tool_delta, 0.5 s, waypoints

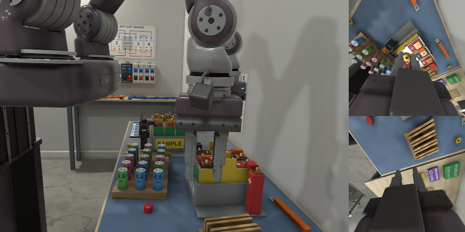R 52 170 373, 0 100 0, 100 0 -5, 32. L 145 171 684, 0 100 0, 72 0 -69, 20. Base. Camera 349, 1 21 98, 100 -3 0

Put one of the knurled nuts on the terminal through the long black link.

L458476501500499372480 B500500500
